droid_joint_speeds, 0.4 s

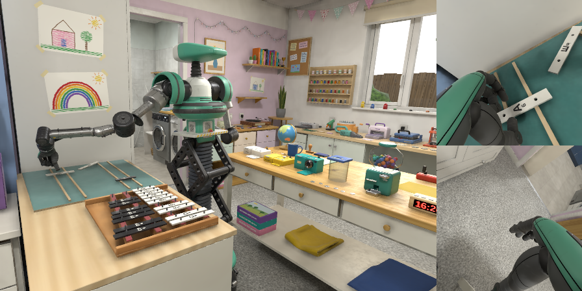R joints -15 8 0 138 0 -97 0, 316 -242 64, -24 -14 -96, 97 1 -24, 96, tips 15 -12 123, 21 106 124, 4 106 125, -13 107 122, -28 104 102. L joints -10 53 46 49 84 -83 -69, 260 684 38, -2 -20 -98, -98 18 -1, 17, tips 17 -25 107, 17 -69 108, 6 -44 74, -10 -40 66, -22 -39 59. Torso joints 323. Base. Camera -1146 1140 442, 64 -74 -20, -75 -66 3

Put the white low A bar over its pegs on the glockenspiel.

[0.00, 0.00, 0.00, 0.00, 0.00, 0.00, 0.00, 0.00, 0.000, 0.000, 0.000, 0.000, 0.000, 0.000, 0.000, 0.000, 0.000, 0.000, 0.000, 0.000, 0.000, 0.000, 0.000, 0.00, -0.12, -0.04, 0.09, -0.04, 0.09, 0.01, 0.83, 0.000, 0.000, 0.000, 0.000, 0.000, 0.000, 0.000, 0.000, 0.000, 0.000, 0.000, 0.000, 0.000, 0.000, 0.000, 0.000, 0.000, 0.000, 0.000]
